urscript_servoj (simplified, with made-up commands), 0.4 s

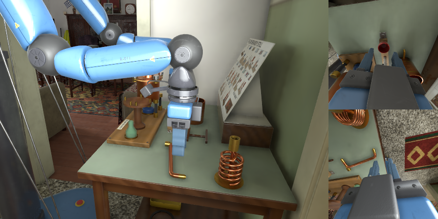R joints 15 20 80 0 -100 0, 542 -342 905, 0 0 -100, -26 -97 0, 28. L joints 2 30 57 0 -88 58, 610 234 872, -1 0 -100, 86 -51 -1, 54. Torso joints 774. Base. Camera 473 -802 1176, 6 93 -35, 100 -6 2
right: servoj([0.2674, 0.3504, 1.3956, 0.0013, -1.7464, -0.0052])
right: rq_move(179)
left: servoj([0.0325, 0.5317, 1.0031, -0.0037, -1.5424, 1.0063])
left: rq_move(108)
set_torso([0.774])
set_base([0.000, 0.000, 0.0000])

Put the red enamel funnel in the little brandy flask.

right: servoj([0.2663, 0.3492, 1.3972, 0.0008, -1.7461, -0.0054])
left: servoj([0.0319, 0.5382, 0.9577, -0.0035, -1.4962, 1.0241])
set_base([0.000, 0.000, -0.0002])
